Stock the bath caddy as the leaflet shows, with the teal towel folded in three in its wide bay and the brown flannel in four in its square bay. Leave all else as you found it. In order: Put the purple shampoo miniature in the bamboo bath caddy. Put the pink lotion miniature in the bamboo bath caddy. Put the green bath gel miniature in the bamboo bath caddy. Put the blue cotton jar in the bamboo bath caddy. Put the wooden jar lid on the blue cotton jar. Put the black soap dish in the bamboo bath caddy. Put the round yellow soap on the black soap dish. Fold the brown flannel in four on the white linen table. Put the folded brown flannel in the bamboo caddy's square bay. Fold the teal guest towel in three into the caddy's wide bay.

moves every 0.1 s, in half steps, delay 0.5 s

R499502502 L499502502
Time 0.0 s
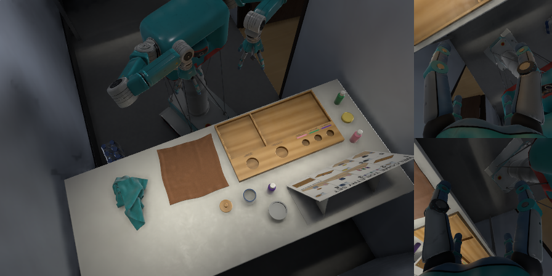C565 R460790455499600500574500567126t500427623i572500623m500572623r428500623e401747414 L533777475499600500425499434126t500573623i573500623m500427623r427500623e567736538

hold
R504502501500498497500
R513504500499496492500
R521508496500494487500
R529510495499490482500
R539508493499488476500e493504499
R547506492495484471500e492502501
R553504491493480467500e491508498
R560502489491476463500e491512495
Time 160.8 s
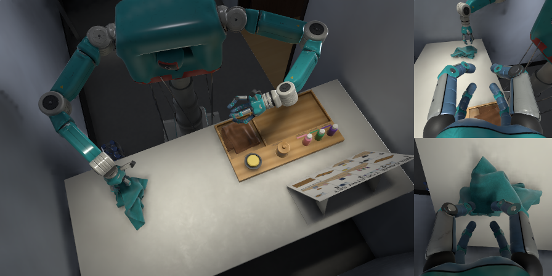C565 R389813344500600501470501405041t500473623i527500623m500527624r473500624e342740395 L509758394407534485464434566040t500527623i527500623m500474623r474500623e590737466

hold
hold
R499504502
R499508502
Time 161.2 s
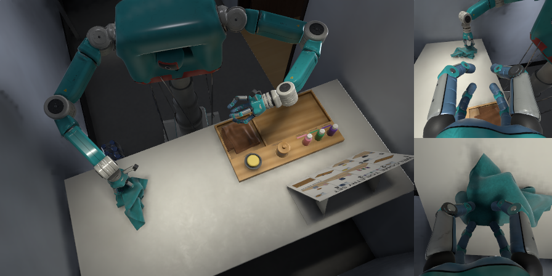C565 R389821344500600501470501405041t500473623i528500623m500527623r472500623e343744395 L509758394407534485464434566040t500527623i527500623m500474623r474500623e590737466

R500512500
R500512500
R499512502
R499512502
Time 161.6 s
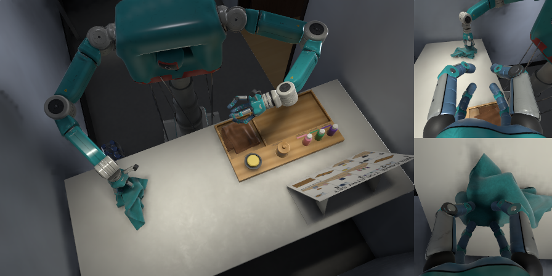C565 R389822344500600501470501405041t500473623i528500623m500527623r472500623e343745395 L509758394407534485464434566040t500527623i527500623m500474623r474500623e590737466

R499512502
R499512502
R500514500
R500514500
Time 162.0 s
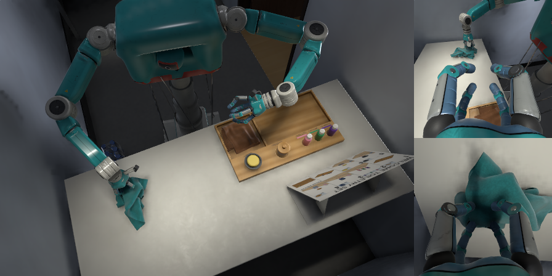C565 R389824344500600501470501405041t500473623i528500623m500527623r472500623e344746395 L509758394407534485465434566040t500527623i527500623m500474623r474500623e590737466

R499512502
R499510502m500501500
hold
hold
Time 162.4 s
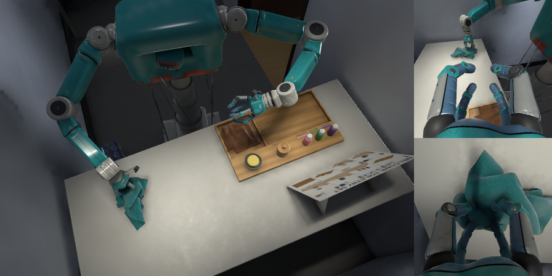C565 R389827344500600501470501405041t500473623i527500623m500527623r473500623e344748395 L509758394407534485465434566040t500527623i527500623m500474623r474500623e590737466

hold
Rt500506500i495500500m500496501r504500501
hold
Rt500506500i495500500m500495500r505500500
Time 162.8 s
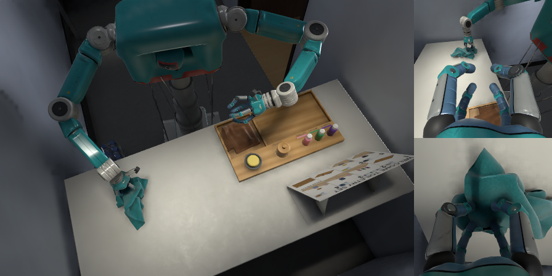C565 R388828344500600501470501405041t500473623i527500623m500527623r473500623e345748396 L509758394407534485465434566040t500527623i527500623m500474623r474500623e590737466

Rt500506500i495500500m500494500r506500500
Rt500506500i495500500m500494500r507500500
Rt500506500i494500500m500494500
Rt500506499i494500499m500494499r507500499
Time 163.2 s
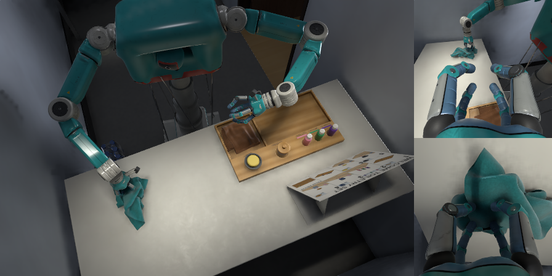C565 R388828344500600500470501405035t500477624i524500623m500525623r475500624e345748396 L509758394407534485465434566040t500527623i527500623m500474623r474500623e590737466

Rt500506500i494500500m500494500r507500499
Rt500506500i494500500m500494500r507500499
Rt500506500i495500500m500494500r506500500
Rt500507499i493500499m500493499r506500499
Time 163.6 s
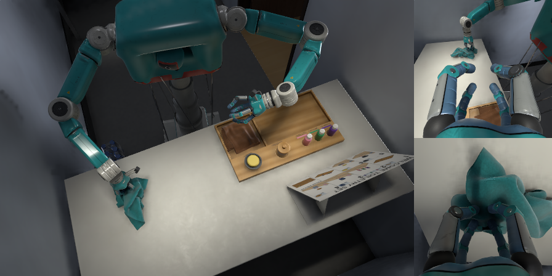C565 R388828344500600501470501405022t500484624i519500624m500519624r480500624e345748396 L509758394407534485465434566040t500527623i527500623m500474623r474500623e590737466

Rt500507499i493500499m500492499r507500499
Rt500508499i493500499m500491499r508500499
Rt500503498m500496498
Ri496500498r510500498
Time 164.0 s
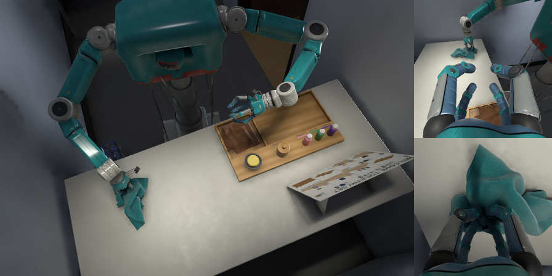C565 R388828344500600501470501405012t500489624i514500624m500515624r486500624e345748396 L509758394407534485465434566040t500527623i527500623m500474623r474500623e590737466

Rt500511495i489500495m500487494r511500494
Rt500518492i480500489m500478489r520500488
Rt500523487i473500482m500470482r527500481
Rt500524485i471500480m500470480r529500479
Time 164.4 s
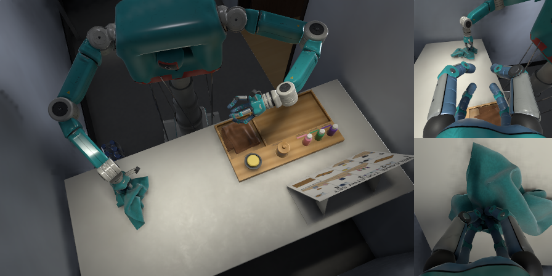C565 R388828344500600501470501405009t500491626i513500625m500513626r487500626e345748396 L509758394407534485465434566040t500527623i527500623m500474623r474500623e590737466

hold
Rr528500480
hold
hold
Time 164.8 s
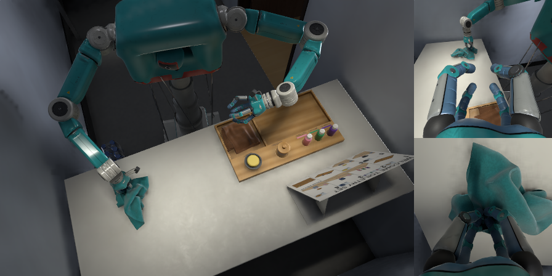C565 R388828344500600501470501405006t500492626i511500625m500512625r490500625e345748396 L509758394407534485465434566040t500527623i527500623m500474623r474500623e590737466

R499490502
R499476502
R499458502
R502444501
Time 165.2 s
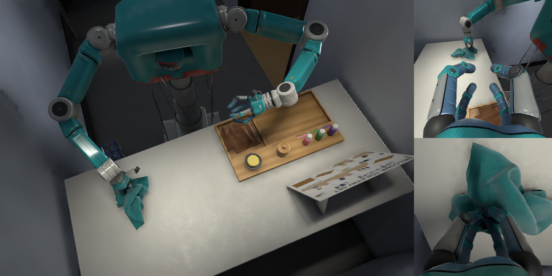C565 R388828344500600501470501405006t500492626i511500625m500511625r490500625e345749396 L509758394407534485465434566040t500527623i527500623m500474623r474500623e590737466

R502436501
R500438503
R500454503
R500470503
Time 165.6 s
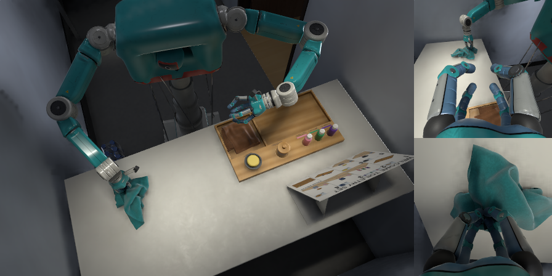C565 R388823344500600501470501405006t500492626i511500625m500511625r490500625e343746396 L509758393407534485465434566040t500527623i527500623m500474623r474500623e590737466

R499486502
hold
hold
hold
